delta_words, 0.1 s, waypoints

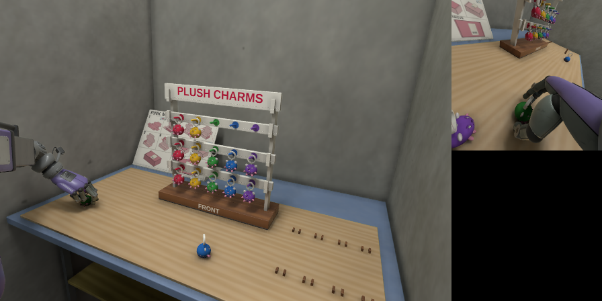R -480 482 891, 7 94 32, 98 0 -20, 51, tips 15 14 122, 24 81 123, 6 81 123, -8 31 78, -18 33 70. Base. Camera 515, 1 30 95, 100 -4 0

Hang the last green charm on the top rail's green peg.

R left 1 down 1 near 2 tipaway 10 cw 5 tipright 2 open 1t500500500i500500500m500500500r500499499l500500500 B500500500
